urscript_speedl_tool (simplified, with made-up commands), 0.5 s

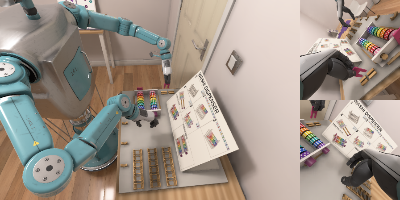R 2 631 356, 0 100 0, 100 0 9, 40, tips 15 19 124, 23 75 126, 7 74 125. L 134 638 673, 21 98 -4, -9 6 99, 0, tips 16 -39 124, 24 -53 125, 8 -52 126. Base. Camera 760, 3 78 63, 100 -4 0

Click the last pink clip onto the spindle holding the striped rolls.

right: speedl(in_tool([0.000, 0.000, 0.000, 0.00, 0.00, 0.00]), a=5)
right: rq_move(146)
right: set_thumb([0.000, 0.000, 0.000])
right: set_index([0.000, 0.000, 0.000])
right: set_middle([0.000, 0.000, 0.000])
left: speedl(in_tool([0.164, 0.007, -0.029, 0.22, -0.01, -0.05]), a=5)
left: rq_move(255)
left: set_thumb([0.000, 0.000, 0.000])
left: set_index([0.000, 0.000, 0.000])
left: set_middle([0.000, 0.000, 0.000])
set_base([0.000, 0.000, 0.000])
